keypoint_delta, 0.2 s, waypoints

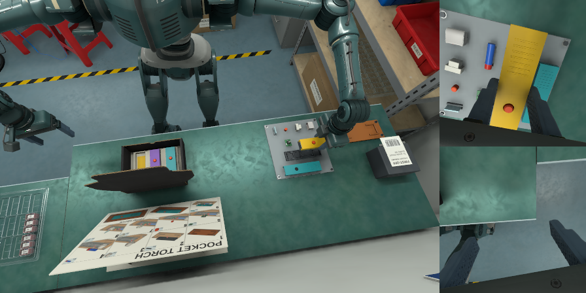R -563 645 279, 0 100 0, -96 0 -29, 93. L 357 708 286, 1 100 -1, 13 -1 -99, 37. Base. Camera 819, -1 94 35, 100 1 0

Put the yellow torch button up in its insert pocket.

R500500500 L500500500499499509501499491 B487469522
